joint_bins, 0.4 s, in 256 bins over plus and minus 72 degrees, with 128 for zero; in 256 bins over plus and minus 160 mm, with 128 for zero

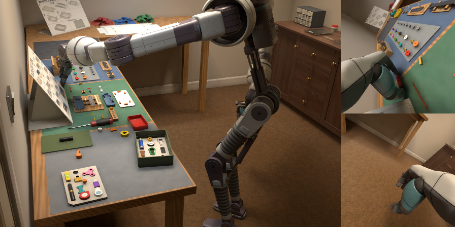R joints 11 63 -86 110 -23 -82 160, 74 -415 515, 0 -1 -100, 50 -86 1, 60, tips 21 18 153, 30 98 155, 6 98 154. L joints 92 40 -86 64 83 -37 -32, 942 300 873, 24 22 -95, -66 75 1, 33, tips 21 -21 153, 21 -95 155, 9 -54 93. Torso joints 502. Base. Camera -431 1791 1676, 38 -81 -45, -90 -43 2

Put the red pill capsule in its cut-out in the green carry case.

128 128 128 128 128 128 128 129 128 128 128 128 128 128 128 128 128 128 128 128 127 128 128 127 70 128 128 128 128 128 128 128 128 128 128 128 128 128
